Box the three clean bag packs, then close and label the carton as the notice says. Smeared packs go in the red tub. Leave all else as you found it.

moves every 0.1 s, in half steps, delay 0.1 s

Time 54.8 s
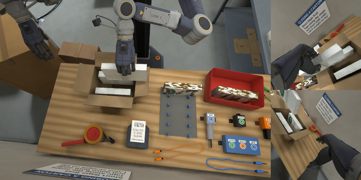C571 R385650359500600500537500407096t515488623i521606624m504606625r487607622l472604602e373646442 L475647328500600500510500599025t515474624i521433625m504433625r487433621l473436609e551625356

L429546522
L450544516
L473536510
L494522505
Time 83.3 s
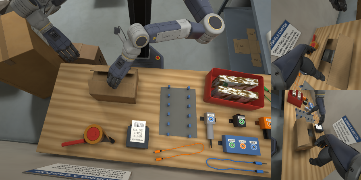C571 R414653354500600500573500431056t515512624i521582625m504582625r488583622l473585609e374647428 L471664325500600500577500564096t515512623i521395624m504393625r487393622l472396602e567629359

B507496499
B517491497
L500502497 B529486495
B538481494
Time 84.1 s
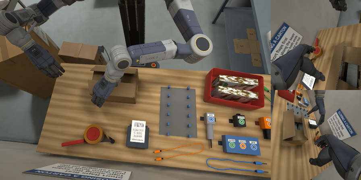C571 R394653329500600500571500429056t515512624i521582625m504582625r488583622l473585609e357647405 L451665299500600501579500562096t515512623i521395624m504393625r487393622l472396602e548629330

B541479494
B532483495
B522488496
B511494498
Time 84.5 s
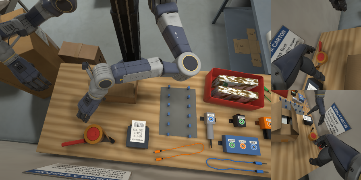C571 R383653316500600501569500428056t515512624i521582625m504582625r488583622l473585609e348647393 L440665286500600501580499561096t515512623i521395624m504393625r487393622l472396602e538629315

hold
hold
hold
hold
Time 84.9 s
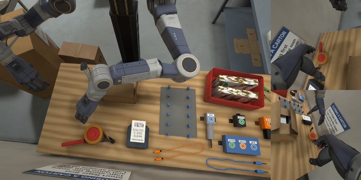C571 R384652318499600500569500428056t515512624i521582625m504582625r488583622l473585609e347647393 L440664287500600500580500560096t515512623i521395624m504393625r487393622l472396602e537629315

hold
hold
hold
hold
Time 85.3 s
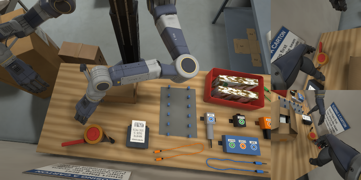C571 R383653316500600500569500428056t515512624i521582625m504582625r488583622l473585609e348647392 L439665285500600501580500560096t515512623i521395624m504393625r487393622l472396602e537629315

hold
L503502500
L496516491500492500500
L487532482500484500500
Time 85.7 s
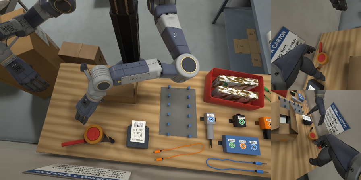C571 R383653317500600500569500428056t515512624i521582625m504582625r488583622l473585609e347647392 L439666285500600500578500562096t515512623i521395624m504393625r487393622l472396602e536630315

L480548470500476500500
L476560463500470500500
L473566460498466501500e452520498
L474566457498466501500e450516499
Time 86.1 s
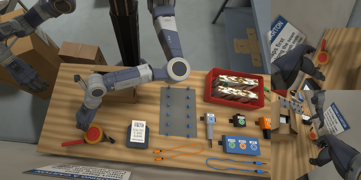C571 R383653317500600500569500428056t515512624i521582625m504582625r488583622l473585609e347647392 L434677278500600501566499575096t515512623i521395624m504393625r487393622l472396602e530633314

L474566457498466501500
L475568459498466501500
L473568460497466500500
L475566462497468500500
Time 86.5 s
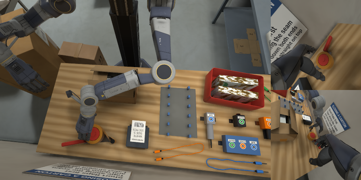C571 R383653317500600500569500428056t515512624i521582625m504582625r488583622l473585609e347647392 L427694267500600500541499591096t515512623i521395624m504393625r487393622l472396602e514639315

L482558471498476501500
L491550481498484501500
L497534492
L500518500500498500500
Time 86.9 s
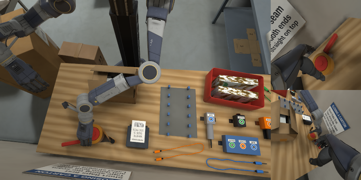C571 R383653317500600500569500428056t515512624i521582625m504582625r488583622l473585609e347647392 L424705262500600500529500596096t515512623i521395624m504393625r487393622l472396602e505643318

hold
L502500503
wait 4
L503496500
Le498492497
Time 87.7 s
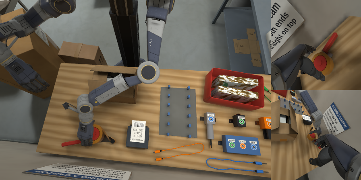C571 R383653317500600500569500428056t515512624i521582625m504582625r488583622l473585609e347647392 L424706262500600500529500596096t515512623i521395624m504393625r487393622l472396602e505643318

hold
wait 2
Li500499500
Lt500503499i500495498m500499499
Lt500511495i500487494m500492496r500495497l500498499
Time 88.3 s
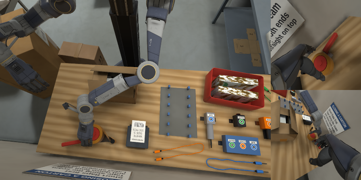C571 R383653317500600500569500428056t515512624i521582625m504582625r488583622l473585609e347647392 L424706262500600500529500596096t515512623i521394624m504393625r487393622l472396602e505642318

Lt500518489i500481488m500488492r500487492l499493496
Lt501520485i499482487m500481486r500484489l498485488
Lt503514489i500488489m500487490r500485489l498484485
Lt500507493i500493493m500490492
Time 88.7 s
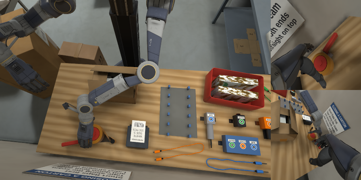C571 R383653317500600500569500428056t515512624i521582625m504582625r488583622l473585609e347647392 L424706262500600500529500596096t515530613i521377614m504381617r487381614l471389598e505642318

Lt498502497m500495496r500492494
Lt498500498
L504500502t500497503i500506504m500504504r500505504l501505505
L506514498500496500500t500496505i500506505r500507505
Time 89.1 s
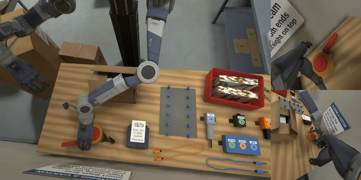C571 R383653317500600500569500428056t515512624i521582625m504582625r488583622l473585609e347647392 L424706262500600500529500596096t515536606i521370607m504370609r487370606l471380589e505642318

L511528495500492500500i500505504m500505504r500507505l501505505
L511540495498492501500t500496504i500504504m500505504r500505504l500505504
L508546497498494501500t500496503i500505504m500505504r500505504l500505504
L506548501t500496502i500505504m500505504r500505504l500505504
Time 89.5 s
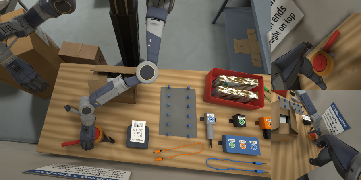C571 R383653317500600500569500428056t515512624i521582625m504582625r488583622l473585609e347647392 L426712261500600500525500597096t515532612i521377613m504376614r487378612l472387596e504645319

L503542500t500496502i500506504m500505504r500505504l500505503
L501530502t500497502i500506504m500505504r500505503l500504503
L502518503t500497502i500506504m500506504r500506504l500506504
Lt500497502i500505503m500506503r500506503l500504503
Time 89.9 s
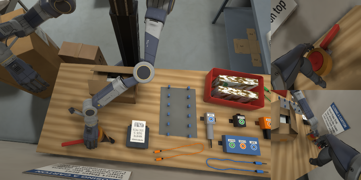C571 R383653317500600500569500428056t515512624i521582625m504582625r488583622l473585609e347647392 L426721260500600500523500597096t515526615i521384618m504383619r487384617l472393600e501649322

Lt500496502i500506503m500506503r500506503l500504502
Lt500495503i500501500m500506503r500506502l500503502
Lt500495503m500505503r500505502l500501501
Lm500505501r500504501l500499500
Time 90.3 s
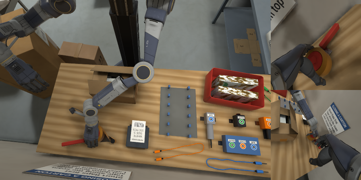C571 R383653317500600500569500428056t515512624i521582625m504582625r488583622l473585609e347647392 L426722261500600500523500597096t515521618i521389621m504390624r487392621l472398604e501649322

Lt500495503i500499500m500505501r500506500l500502501
Lt500495503i500499499m500500501r500505500l500504502
Lm500501500r500502500l500499500
Lt501488503i500505502m500506501r500497500
